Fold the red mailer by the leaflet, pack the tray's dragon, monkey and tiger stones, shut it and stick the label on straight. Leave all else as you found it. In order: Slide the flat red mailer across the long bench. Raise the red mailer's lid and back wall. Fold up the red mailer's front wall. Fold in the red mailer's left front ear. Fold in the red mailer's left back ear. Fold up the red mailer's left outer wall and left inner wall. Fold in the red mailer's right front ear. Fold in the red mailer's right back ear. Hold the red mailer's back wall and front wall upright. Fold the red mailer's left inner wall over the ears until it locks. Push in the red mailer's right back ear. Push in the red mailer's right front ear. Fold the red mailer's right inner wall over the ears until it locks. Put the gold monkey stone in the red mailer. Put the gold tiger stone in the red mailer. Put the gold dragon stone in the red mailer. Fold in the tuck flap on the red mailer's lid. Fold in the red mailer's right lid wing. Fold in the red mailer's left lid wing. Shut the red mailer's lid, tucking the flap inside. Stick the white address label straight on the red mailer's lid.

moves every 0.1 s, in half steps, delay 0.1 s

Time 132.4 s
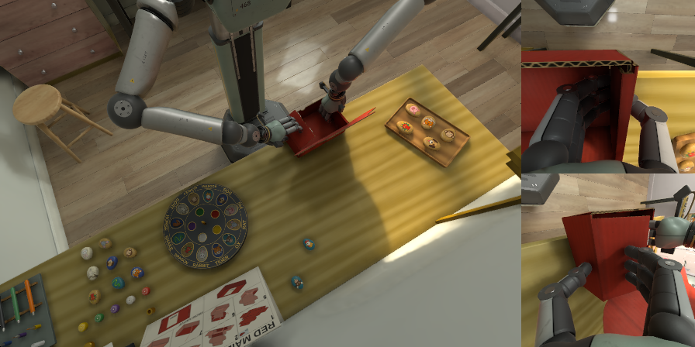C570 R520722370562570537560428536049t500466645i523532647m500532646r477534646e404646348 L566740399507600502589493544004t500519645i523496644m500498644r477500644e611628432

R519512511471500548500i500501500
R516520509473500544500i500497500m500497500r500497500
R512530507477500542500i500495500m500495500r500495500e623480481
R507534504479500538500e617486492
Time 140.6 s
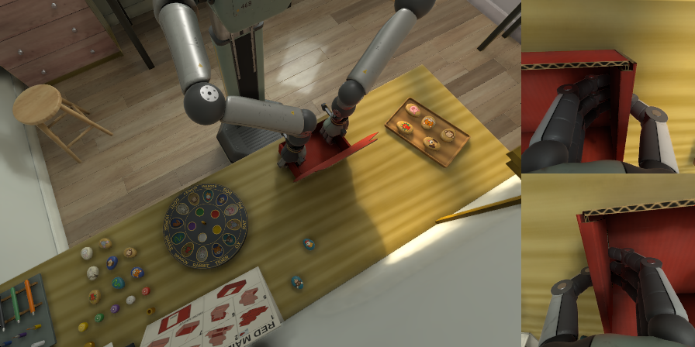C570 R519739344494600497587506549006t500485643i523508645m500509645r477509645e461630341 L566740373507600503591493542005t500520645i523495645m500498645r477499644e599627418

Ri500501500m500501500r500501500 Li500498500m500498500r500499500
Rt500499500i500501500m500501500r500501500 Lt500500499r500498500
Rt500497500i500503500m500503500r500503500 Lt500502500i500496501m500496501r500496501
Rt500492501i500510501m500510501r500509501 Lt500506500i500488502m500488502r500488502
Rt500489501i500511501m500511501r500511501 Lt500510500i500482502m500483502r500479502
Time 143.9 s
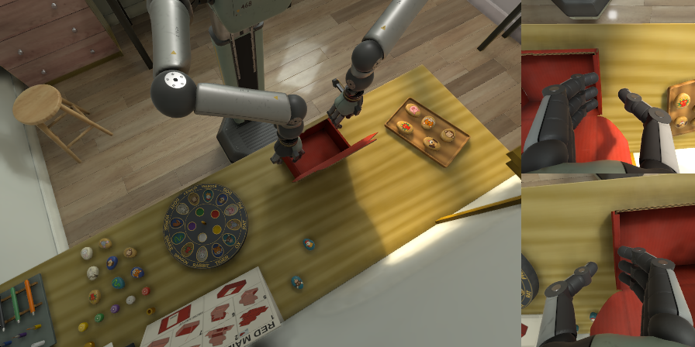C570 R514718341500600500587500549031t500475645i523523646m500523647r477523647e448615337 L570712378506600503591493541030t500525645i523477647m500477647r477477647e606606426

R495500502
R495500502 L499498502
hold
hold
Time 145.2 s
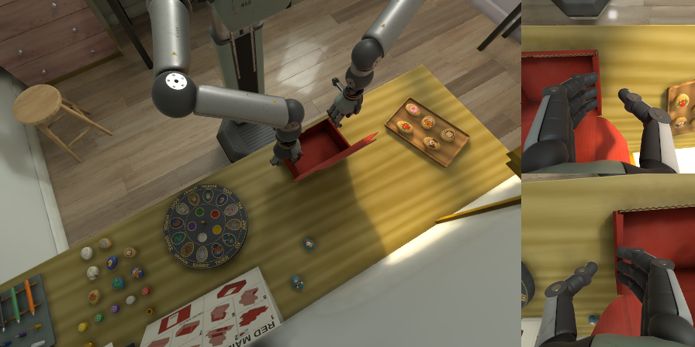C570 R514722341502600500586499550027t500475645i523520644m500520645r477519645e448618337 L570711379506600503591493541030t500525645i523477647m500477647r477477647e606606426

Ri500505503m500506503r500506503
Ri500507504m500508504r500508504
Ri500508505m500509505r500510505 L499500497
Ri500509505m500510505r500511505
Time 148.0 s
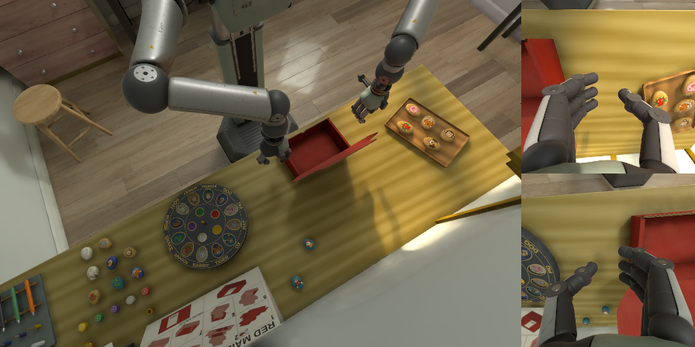C570 R503710338500600500587501550031t500475645i523524647m500523647r477524647e436610337 L599715387506600503591494541030t500525645i523477647m500477647r477477647e617607444

L583510528
L552506518
L526502510
L508500502
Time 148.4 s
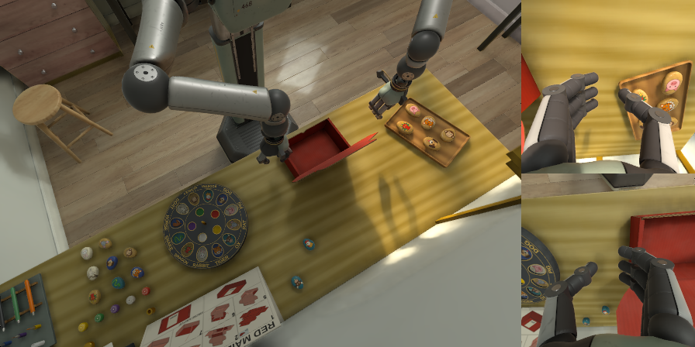C570 R503710338500600500587501550031t500475645i523524647m500523647r477524647e436610337 L612717391506600503591494541030t500525645i523477647m500477647r477477647e620608451

hold
L497498501
hold
hold
hold
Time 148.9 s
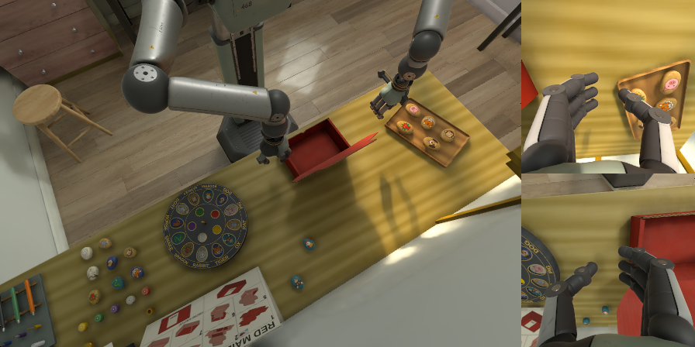C570 R502710338500600500587501550031t500475645i523524647m500523647r477524647e436610337 L612717391506600503591493541030t500525645i523477647m500477647r477477647e621608451

hold
L498498499
hold
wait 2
B504503495
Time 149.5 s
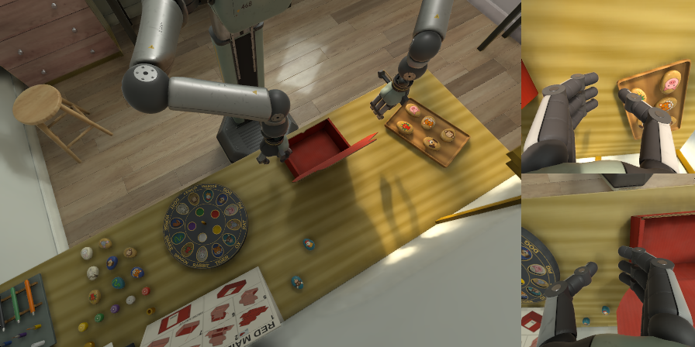C570 R502710338500600500587501550031t500475645i523524647m500523647r477524647e436610337 L612717391506600503591493541030t500525645i523477647m500477647r477477647e620608451

B514512481
L500500500 B526522466
B535528455
B537530453
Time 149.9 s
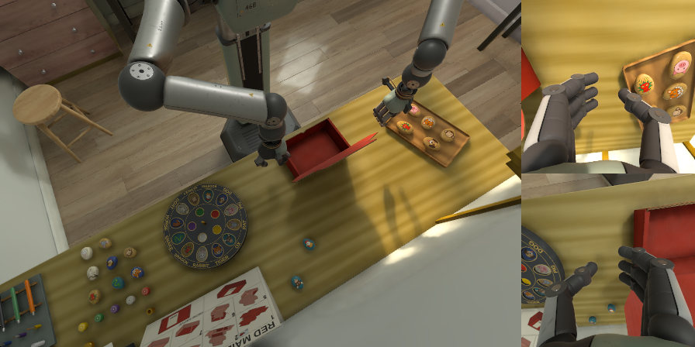C570 R501709334500600499590500544031t500475645i523524647m500523647r477524647e436610337 L615716378507600502593493535030t500525645i523477647m500477647r477477647e626608441

R503500499 B533526458
B522518471
hold
hold
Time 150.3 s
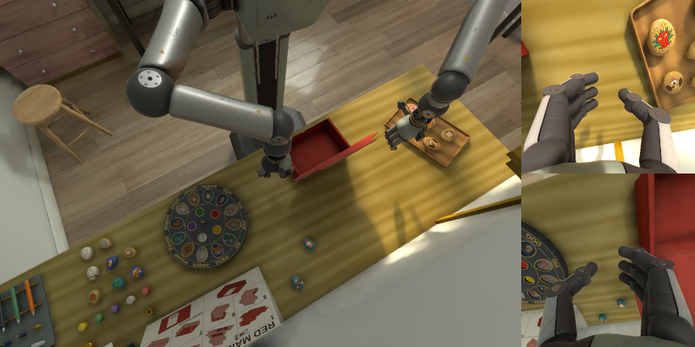C570 R503710325499600500594501534031t500475645i523524647m500523647r477524647e436610336 L621718357506600502597493525030t500525645i523477647m500477647r477477647e639608416

hold
hold
hold
hold
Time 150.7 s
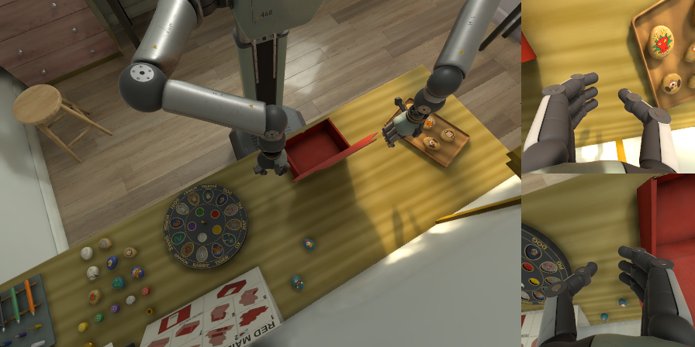C570 R501709327500600499594500534031t500475645i523524647m500523647r477524647e435610337 L618716359507600501597493525030t500525645i523477647m500477647r477477647e638608417

hold
hold
hold
hold
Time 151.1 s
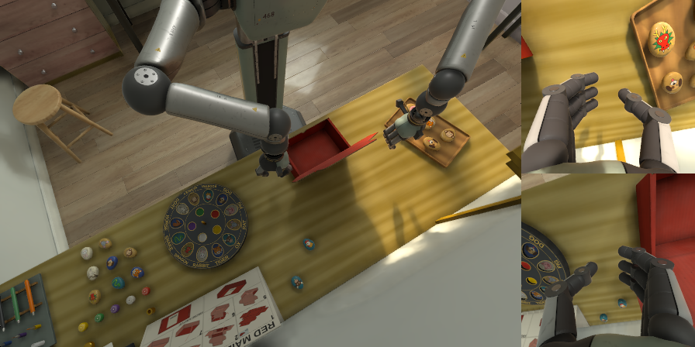C570 R502710326499600500594501534031t500475645i523524647m500523647r477524647e436610336 L619717358506600502597493525030t500525645i523477647m500477647r477477647e638608416

L526498507500512500500t500502500i500498500m500498500r500498500
L557498513501526503500t500505500i500495500m500495500r500494500
L587496521503540504500t500509500i500492500m500492500r500491500e522508539
L604496526503548504500t500511500i500489500m500490500r500489500e523510545
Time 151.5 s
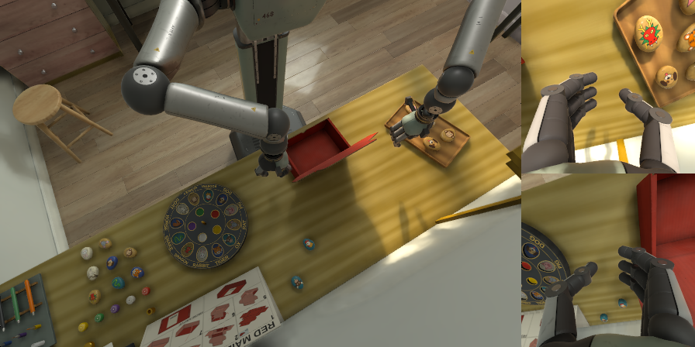C570 R502710326500600500594500534031t500475645i523524647m500523647r477524647e436610336 L627716360506600501599494512036t500527645i523474647m500474647r477474647e640608420

L617496529501554503500t500512500i500488500m500489500r500488500e522514547
L621494529500558504500t500512500i500488500m500488500r500489500e517514539
L620496530503558504500r500492500e512516527
L621496529501560503500e505514512
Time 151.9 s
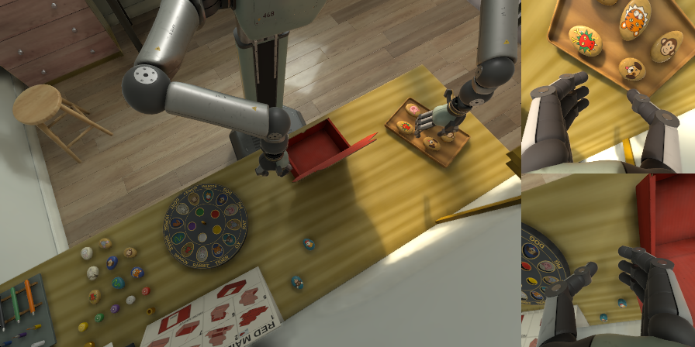C570 R502710326500600500594501534031t500475645i523524647m500523647r477524647e436610336 L654716366503600501596498471061t500540645i523461647m500461647r477461647e645610430

L614500525499558502500e502516501
L602506522499556502500e498522487
L578514521499548502500e491526479
L554520514499540502500e491530475
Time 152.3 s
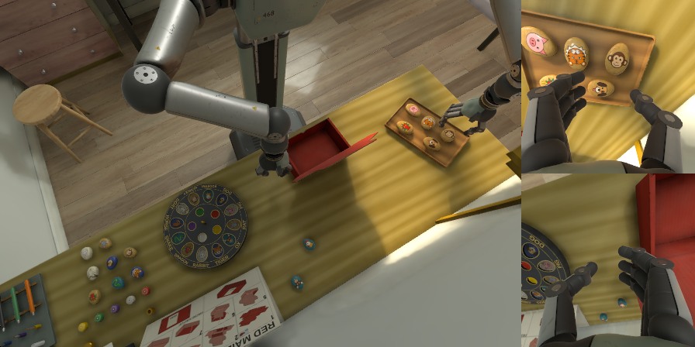C570 R502710326499600500594501534031t500475645i523524647m500523647r477524647e436610336 L678717372500600500575500434067t500543645i523458647m500458647r477458647e646614432

L527514506500524500500
L509508505500512500500
hold
hold
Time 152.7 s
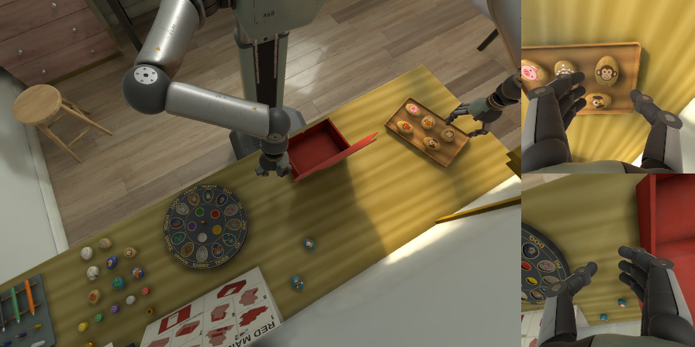C570 R502710326499600500594501534031t500475645i523524647m500523647r477524647e436610336 L684720373499600500564500423067t500543645i523458647m500458647r477458647e645618429

hold
hold
L497520505t500499500i500501500m500501500r500501500
L498546508503500499500t500497500m500502500r500502500
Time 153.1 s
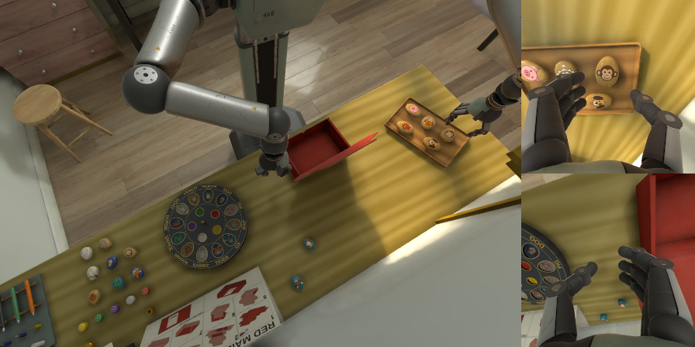C570 R502710326499600500594501534031t500475645i523524647m500523647r477524647e436610336 L684721373500600500564500423067t500543645i523458647m500458647r477458647e645618429

L498562508t500499500m500501500r500501500
L496564507502502501500i500501500m500501500
L497554505
L496538503
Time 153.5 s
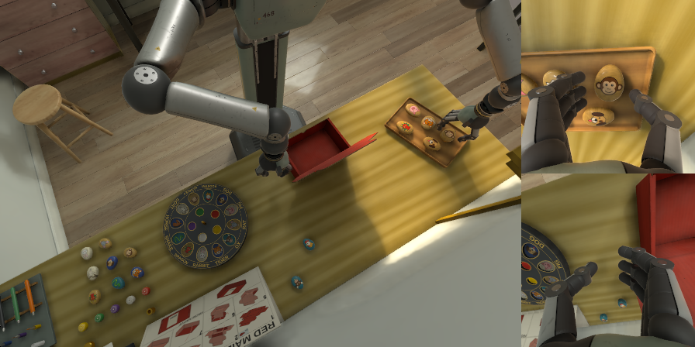C570 R502710326499600500594501534031t500475645i523524647m500523647r477524647e436610336 L684734374499600502563502423065t500542645i523459647m500459647r477459647e643625425

L496524503
L498514503
L497510505
L497512505
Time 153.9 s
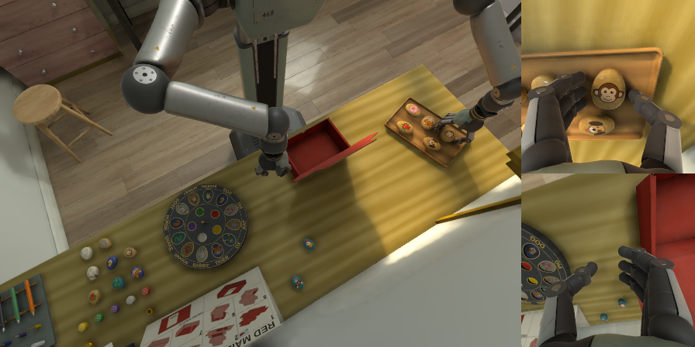C570 R502710326500600500594500534031t500475645i523524647m500523647r477524647e436610336 L684738374500600501564500423064t500541645i523459647m500459647r477460647e642629424

hold
Lt500502500
hold
Li500501500
Lt500499501i500502500m500502500r500502500
Lt500495501i500505500m500505500r500505500
hold
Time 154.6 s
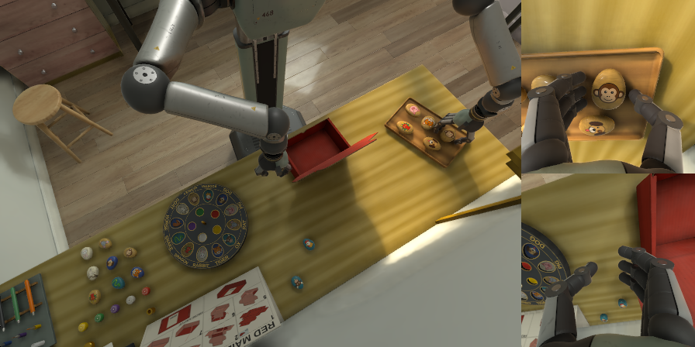C570 R502710326500600500594500534031t500475645i523524647m500523647r477524647e436610336 L684738374500600501564501423064t500541644i523459647m500460647r477460647e641629424

Li500505500m500505500r500505500
Lt500495500i500505500m500505500r500505500
Lt500495500i500505500m500505500r500505500
Li500505500m500505500r500505500
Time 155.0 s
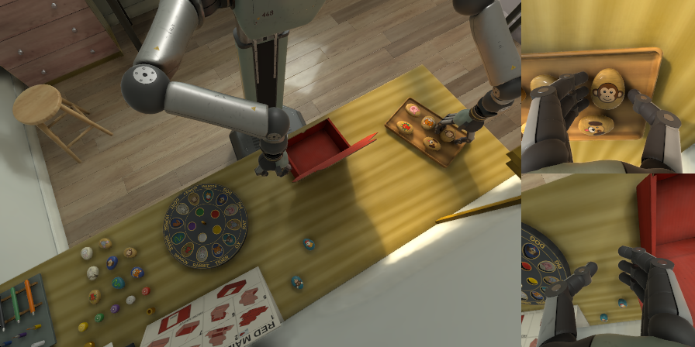C570 R502710326500600500594500534031t500475645i523524647m500523647r477524647e436610336 L684738374500600500564500423059t500540645i523463647m500463647r477463647e641629424

Li500505500m500505500r500505500
Li500505500m500505500r500505500
Li500505500m500505500r500505500
Li500505500m500505500r500505500
Lt500499500i500505500m500505500r500505500
Li500505500m500505500r500505500
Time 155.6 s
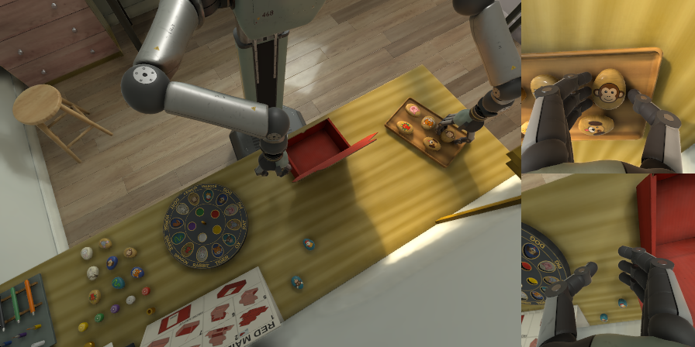C570 R502710326500600500594500534031t500475645i523524647m500523647r477524647e436610336 L684738374500600501564501423054t500540645i523468647m500468647r477469647e641629423

Li500505500m500505500r500505500
Lt500499500i500505500m500505500r500505500
Lt500499500i500505500m500505500r500505500
Li500505500m500505500r500505500
L498512503t500499500i500505500m500505500r500505500
Lt500499500i500505500m500505500r500505500
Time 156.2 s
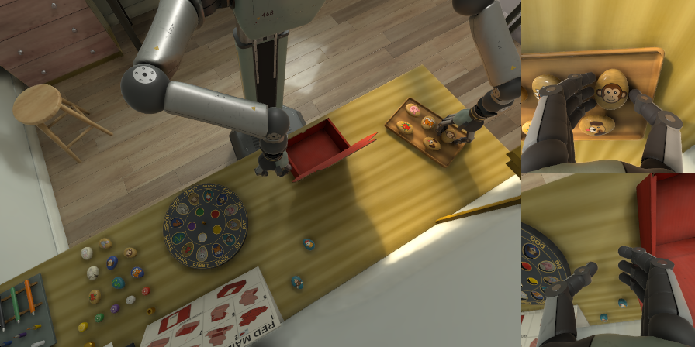C570 R502710326500600500594500534031t500475645i523524647m500523647r477524647e436610336 L684738374500600501564501423052t500542645i523474647m500472647r477475647e641629423

Li500505500m500506500r500505500
Li500505500r500505500
Lt500499501i500505500r500505500
Li500505500m500506500r500505500
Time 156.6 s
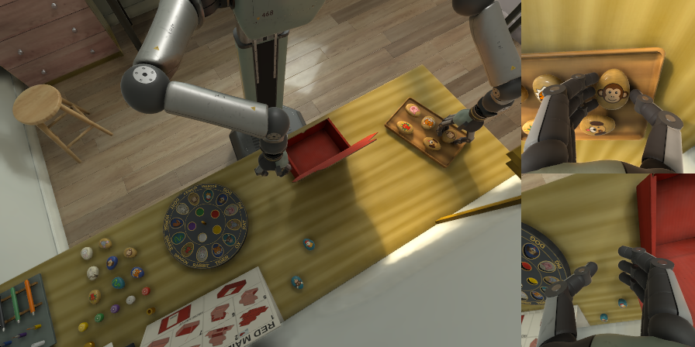C570 R502710326500600500594500534031t500475645i523524647m500523647r477524647e436610336 L684738374499600501564501423051t500542645i523479647m500474647r477479647e641629423

Li500505500r500505500
Lt500499500i500506500m500506500r500506500
Lt500499500i500501500m500501500r500501500
Lt500494500i500503499m500503499r500503499
Lt500488499i500505498m500506498r500505498
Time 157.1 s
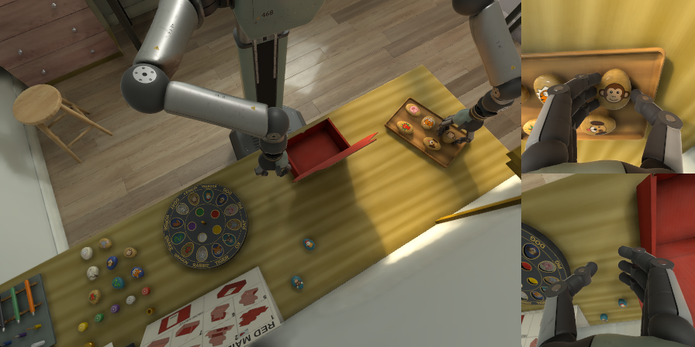C570 R502710326500600500594500534031t500475645i523524647m500523647r477524647e436610336 L684738374499600501564502423050t500543645i523481647m500476647r477481647e641629423

L499512502t500485498i500507497m500508497r500508497
hold
Li500507498m500508498
hold
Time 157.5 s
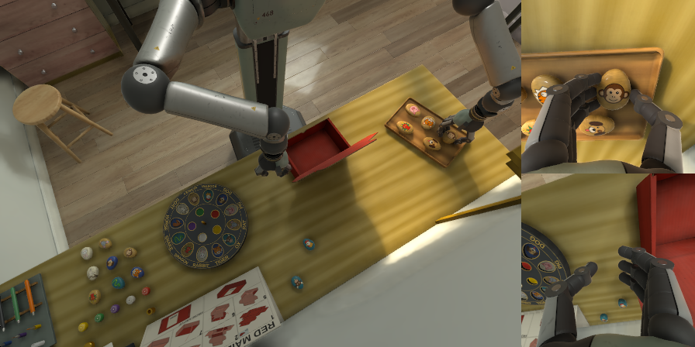C570 R502710326500600500594500534031t500475645i523524647m500523647r477524647e436610336 L684738374500600501564501423047t500541644i523482646m500476646r477482646e641629424

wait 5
L497500505
L497488505
L498462503
L496440503
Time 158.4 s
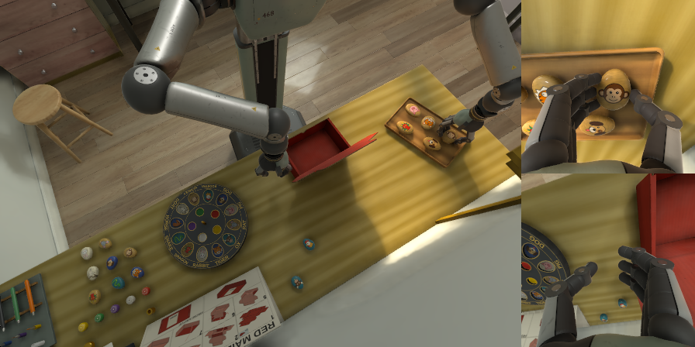C570 R502710326499600500594501534031t500475645i523524647m500523647r477524647e436610336 L684738374499600501563501423047t500541644i523482646m500476646r477482646e642628424

L495448502
L496472503
L497490501
hold
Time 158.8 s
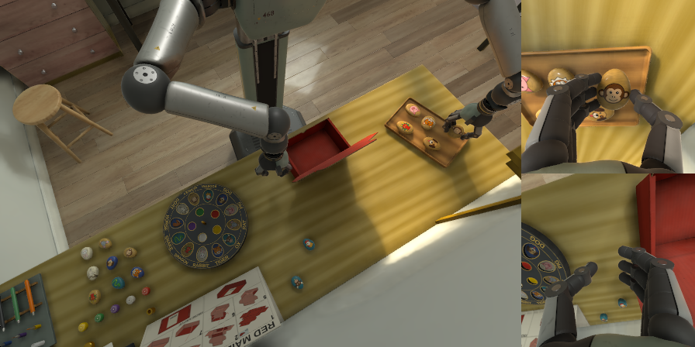C570 R502709326500600500594501534031t500475645i523524647m500523647r477524647e436610336 L684729374499600501564501423047t500541644i523482646m500476646r477482646e644623427

hold
L496496503
L492492502
L476474502499496497500
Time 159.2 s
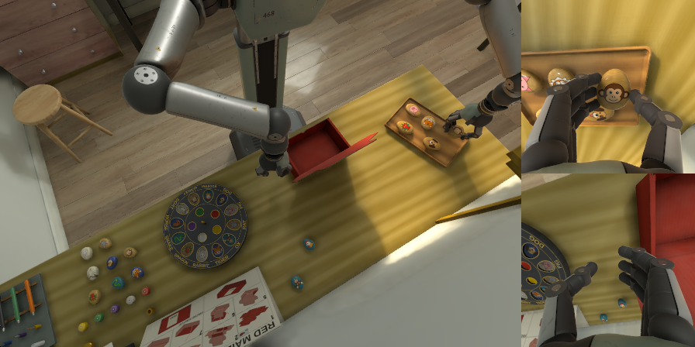C570 R502710326499600500594501534031t500475645i523524647m500523647r477524647e436610336 L684729374499600502564502423047t500541644i523482646m500476646r477482646e644623427

L455458502499492497500
L429452504497490496500
L407456503498490495500
L391462503498490495500
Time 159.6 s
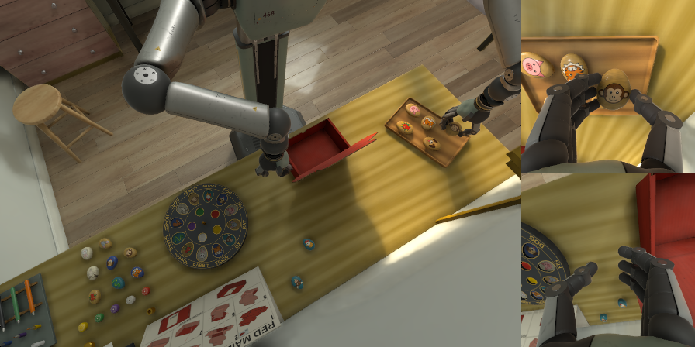C570 R502710326499600500594501534031t500475645i523524647m500523647r477524647e436610336 L675722374501600501567500426047t500541644i523482646m500476646r477482646e647618435

Re504500500 L379468504497488496500e504484521
L370474503499488497500
L371478501499490497500
L369480500497490496500
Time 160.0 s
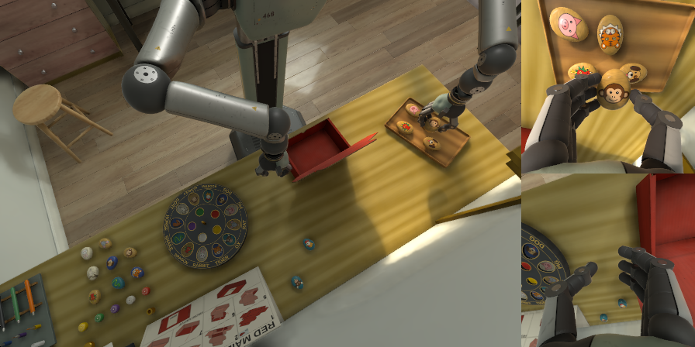C570 R502710326499600500594501534031t500475645i523524647m500523647r477524647e436610336 L650716375505600499573496432047t500541644i523482646m500476646r477482646e648614442

L370482503497488496500
L373484502499488497500e485490446
L370484499499490497500e474478424
L371484497497490496500e467470415
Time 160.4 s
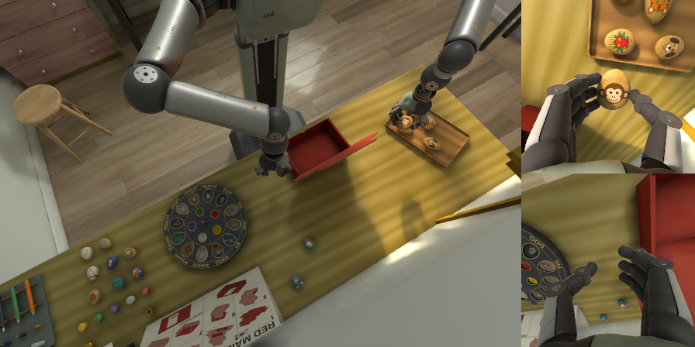C570 R502710326499600500594501534031t500475645i523524647m500523647r477524647e436609336 L622712375508600498579493439047t500541644i523482646m500476646r477482646e647613435

L371488497497488496500e453462403
L370490491497488496500e436468389
L374494484497488496500e422472385
L374500476497488496500e407480384
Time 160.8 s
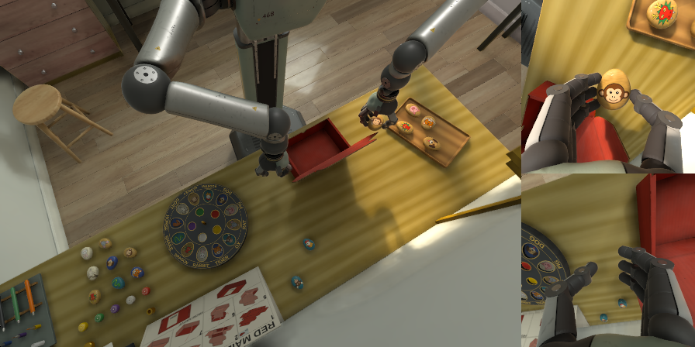C570 R502710326499600500594501534031t500475645i523524647m500523647r477524647e436609336 L594710373512599497583488445047t500541644i523482646m500476646r477482646e637606415

L379506467497486496500e399494393
L396518465497488498500e404514414
L414526466497490498500e414514432
L438532475497490498500e424506448
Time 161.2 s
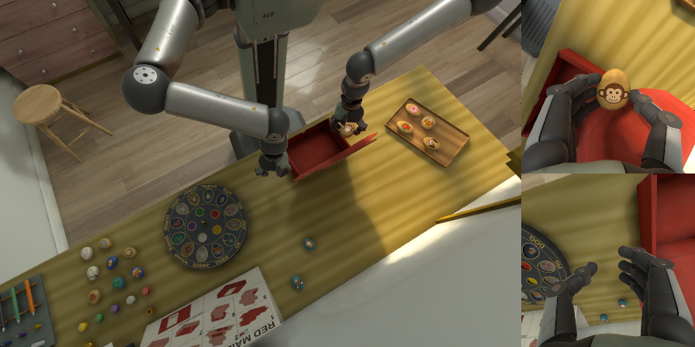C570 R502710326500600500594500534031t500475645i523524647m500523647r477524647e436610336 L568712366515599496587485453047t500541644i523482646m500476646r477482646e615604392

L459532484497492498500e444512464
L481520494e475514484
Le493504496
hold
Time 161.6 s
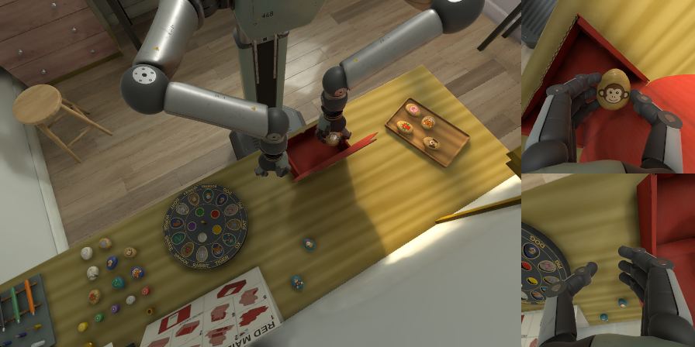C570 R502710326500600500594500534031t500475645i523524647m500523647r477524647e436609336 L558718361517598496589483459047t500541644i523482646m500476646r477482646e603607383

hold
hold
L500498500
L502510501
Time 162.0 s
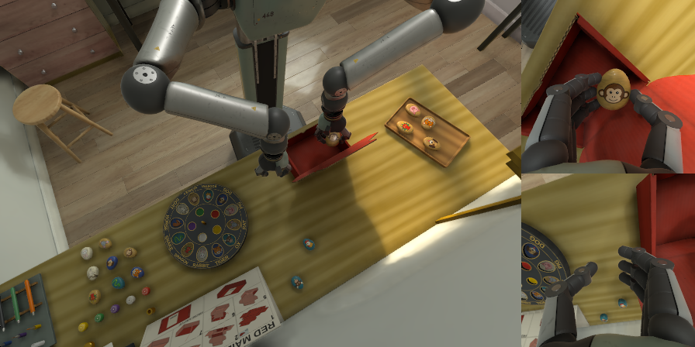C570 R502710326500600500594500534031t500475645i523524647m500523647r477524647e436609336 L558718361517598495589483458047t500541644i523482646m500476646r477482646e603606384

L505532503
L505552503
L503562504
L501562503
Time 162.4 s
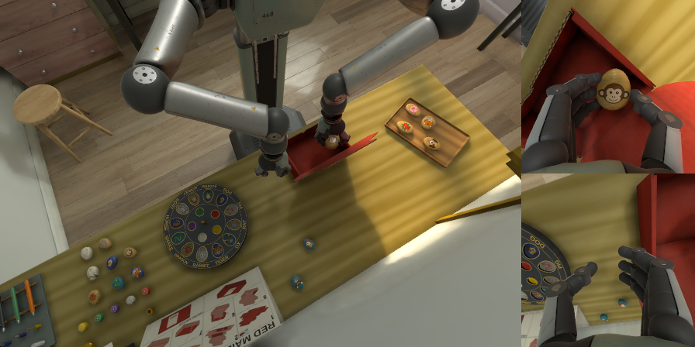C570 R502710326500600500594500534031t500475645i523524647m500523647r477524647e436609336 L559725361517598496589483458047t500541644i523482646m500476646r477482646e603611383

L501556503
L498540503
L500526504
L499514502t500493499i500504499m500504499r500503499e495506497
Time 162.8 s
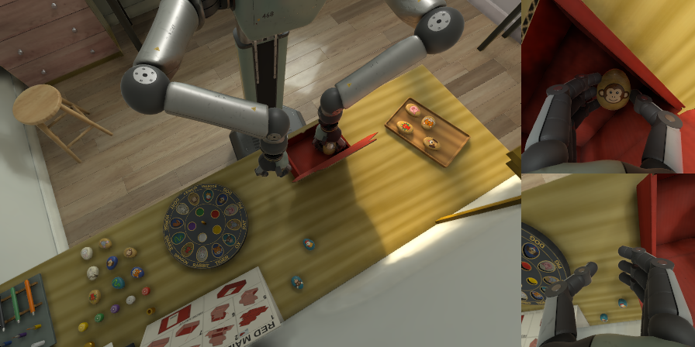C570 R502710326500600500594500534031t500475645i523524647m500523647r477524647e436609336 L559738362517598496589483458047t500541644i523482646m500476646r477482646e601621382

L499506502t500499500i500501500m500500501r500501500
Lt500501500i500499500m500499501r500499500
Li500498500m500498501r500498500
Li500498500m500497501r500497501
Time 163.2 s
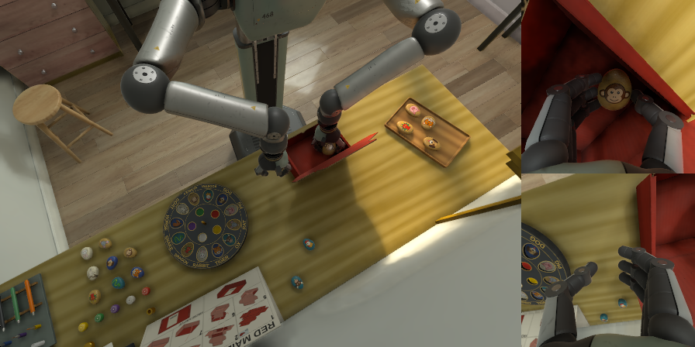C570 R502710326500600500594500534031t500475645i523524647m500523647r477524647e436610336 L559739362517598495589483458049t500544644i523482647m500478646r477483646e601621382

Lt500499500i500498500m500496501r500497501
Lt500502500i500496500m500493501r500494501
Lm500492501r500493501
Lt500502500m500491502r500492501
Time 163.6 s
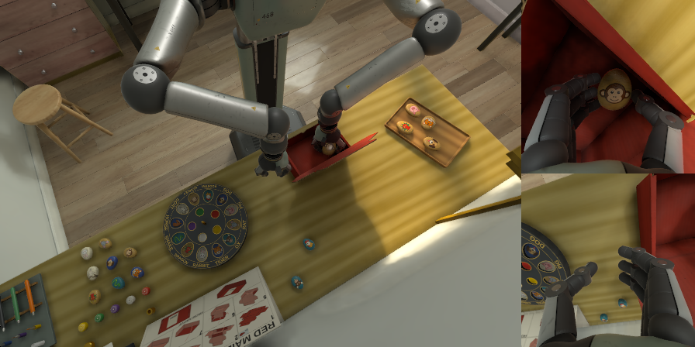C570 R502710326500600500594500534031t500475645i523524647m500523647r477524647e436610336 L559739362517599495589483458050t500544644i523480646m500477645r477482645e601621382

Lt500501500i500497500m500491502r500492501
Lt500499500m500490502r500492502
Lt500498500i500497501r500492502
Lt500497500m500489503
Lt500496500i500499501r500493502
L501492503t500496500m500490502r500493502
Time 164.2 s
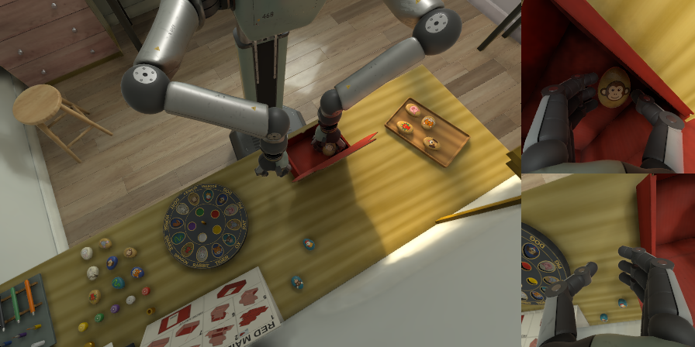C570 R502710326500600500594500534031t500475645i523524647m500523647r477524647e436610336 L559739361517598495589483458054t500544644i523477646m500473645r477477645e601621382

L501472503t500496500m500490502
L501446503i500501499m500495501r500500501
L499422502t500497500i500497499m500500499r500500499
L501420503t500496500i500493500r500497499
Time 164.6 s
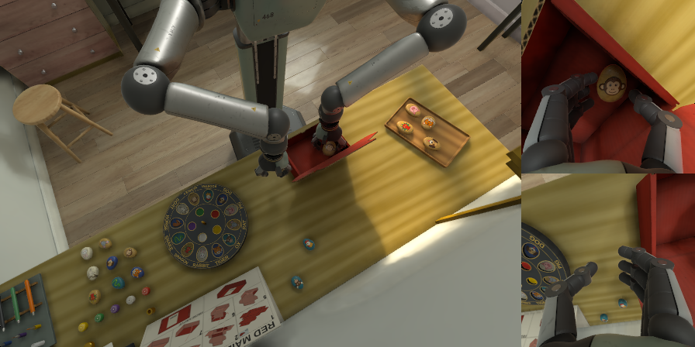C570 R502710326500600500594500534031t500475645i523524647m500523647r477524647e436610336 L559730361517598495589483458059t500540645i523476647m500464648r477472647e603614383

L501434503i500490500r500493499e503452506
L501456503i500492500r500494500
hold
L501496503
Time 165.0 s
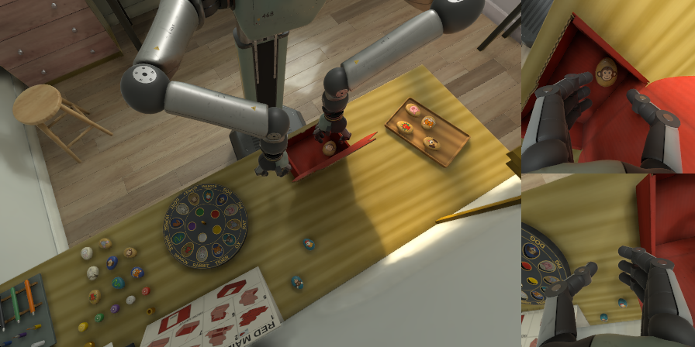C570 R502710326500600500594500534031t500475645i523524647m500523647r477524647e436609336 L559718362517598495589483458055t500537645i523468647m500465647r477467647e604606384

hold
Li500499500
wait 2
L502500501
hold
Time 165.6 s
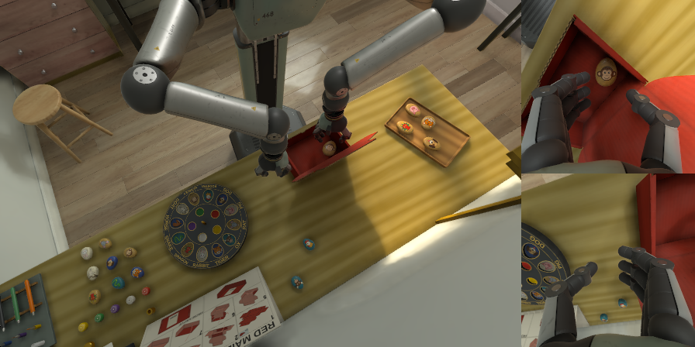C570 R502710326500600500594500534031t500475645i523524647m500523647r477524647e436609336 L559718362517598495589483458054t500537645i523465646m500465647r477466647e604606384

hold
L501498503
hold
L504496505t500502500i500498500m500498500r500497500
L523490515t500505500i500494500m500495500r500494500
L548482529502504501500m500495500
